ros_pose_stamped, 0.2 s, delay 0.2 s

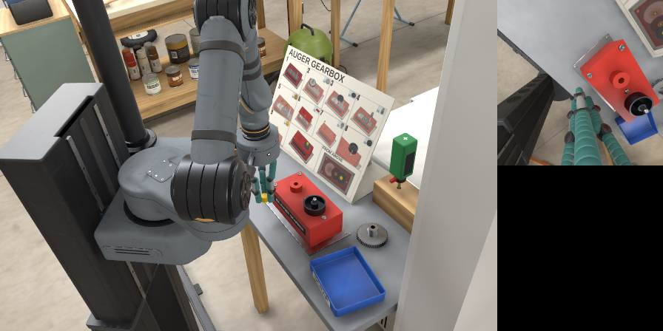R 205 226 945, 0 0 -100, 79 62 0, 19. Base. Camera 392 -555 1722, -21 74 -64, 98 17 -11
pose: {position: {x: 0.2046, y: 0.2258, z: 0.9446}, orientation: {x: 0.437, y: 0.899, z: -0.001, w: 0.001}}
gripper: {position: 0.0187}
base: {forward: 0.0000, left: 0.0000, turn_left: 0.000}

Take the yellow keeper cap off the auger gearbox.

pose: {position: {x: 0.2237, y: 0.2061, z: 0.9404}, orientation: {x: 0.438, y: 0.899, z: -0.001, w: 0.001}}
gripper: {position: 0.0004}
base: {forward: -0.0001, left: 0.0001, turn_left: 0.000}
